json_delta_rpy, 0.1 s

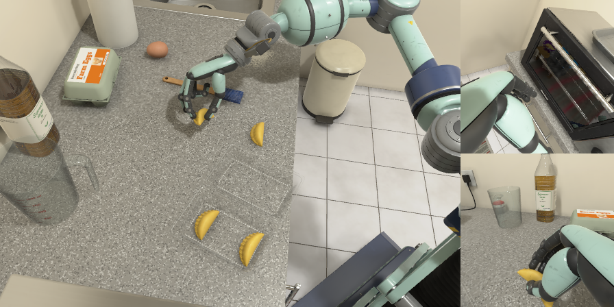R 371 -617 979, 45 41 -80, 76 -64 10, 17, tips 15 31 124, 24 61 124, 6 64 125, -10 41 61. L 568 96 1123, 0 -81 -58, -88 -27 39, 96, tips 15 12 123, 21 -106 124, 4 -106 125, -13 -107 122. Camera 672 -156 1613, -37 -44 -82, -80 59 5

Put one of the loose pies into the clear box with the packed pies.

{"right": {"position": {"x": 3.6, "y": 8.8, "z": 4.9}, "rotation": {"roll": -0.2, "pitch": -0.3, "yaw": 0.0}, "grip": 0.15}}
